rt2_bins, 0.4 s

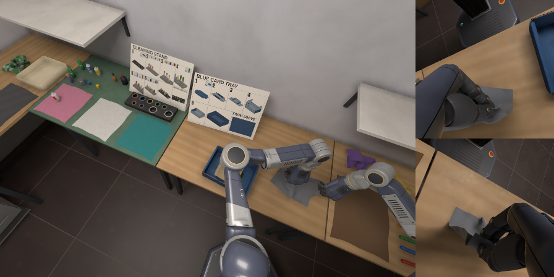R 503 -107 180, 51 5 -86, -81 36 -46, 0, tips 14 46 122, 21 56 124, 4 57 125, -12 53 122, -28 54 110. L 505 76 181, 50 12 -85, 83 21 52, 0, tips 14 -43 125, 20 -51 126, 4 -50 127, -13 -47 122, -28 -48 109. Base. Camera 61 334 1004, 48 15 -86, 37 -93 5

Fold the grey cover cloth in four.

0 102 128 159 128 135 127 255 128 128 128 128 128 128 128 128 128 128 128 128 128 128 128 102 128 160 141 134 131 255 128 128 128 128 128 128 128 128 128 128 128 128 128 128 128 128 128 128
